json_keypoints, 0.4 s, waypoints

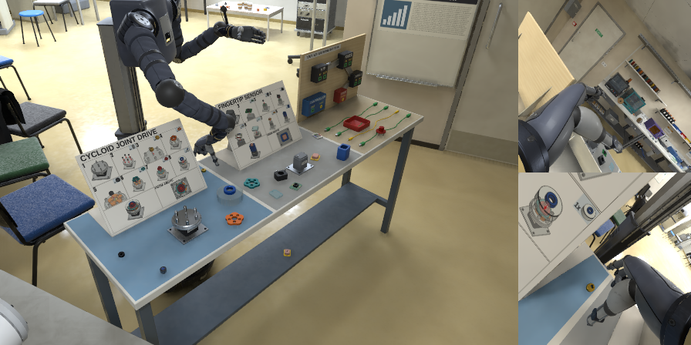R 300 -260 51, 0 1 -100, -94 34 0, 71, tips 15 -12 123, 15 105 124, 6 43 74, -10 40 66, -22 39 59. L 460 167 465, 35 -93 -7, -94 -35 -6, 96, tips 15 12 123, 21 -106 124, 4 -106 125, -13 -107 122, -28 -104 102. Base. Camera 636 -1690 963, -6 83 -56, 100 8 1
{"right": {"points": [299.7, -260.5, 171.3, 343.0, -275.3, 51.3, 257.1, -243.9, 51.3], "thumb": [14.9, -12.2, 123.0], "index": [15.0, 105.4, 123.8], "middle": [6.5, 43.2, 74.1], "ring": [-9.7, 40.1, 66.0], "little": [-21.7, 39.0, 59.0]}, "left": {"points": [418.1, 278.9, 473.2, 406.2, 146.7, 461.5, 514.7, 187.2, 468.2], "thumb": [15.0, 12.0, 123.1], "index": [21.1, -105.6, 124.2], "middle": [4.0, -106.2, 125.3], "ring": [-12.6, -106.9, 121.5], "little": [-28.2, -104.4, 102.2]}, "base": [0.0, 0.0, 0.000]}

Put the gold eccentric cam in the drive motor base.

{"right": {"points": [295.9, -259.0, 162.8, 339.5, -272.7, 42.8, 252.8, -243.5, 42.9], "thumb": [15.0, -12.3, 123.1], "index": [15.0, 105.5, 123.4], "ring": [-9.7, 40.1, 66.1], "little": [-21.3, 39.3, 58.4]}, "left": {"points": [417.9, 278.2, 473.3, 406.0, 145.9, 461.6, 514.4, 186.5, 468.4]}}
